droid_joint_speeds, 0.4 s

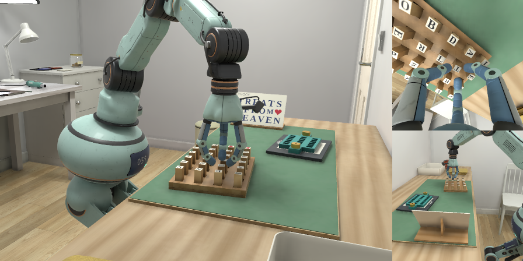R joints 42 37 70 8 65 34, 441 -398 75, 0 0 -100, 20 -98 0, 29, tips 0 -22 146, 19 11 147, -19 12 147. Torso joints 155. Base. Camera 652 -1195 345, -31 92 -24, 94 33 3

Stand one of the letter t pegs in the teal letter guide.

[-0.01, 0.03, 0.03, 0.00, -0.06, 0.00, 0.80, 0.000, 0.000, 0.000, 0.000, 0.000, 0.000, 0.000, 0.000, 0.000, 0.000, 0.000, 0.000, 0.000]
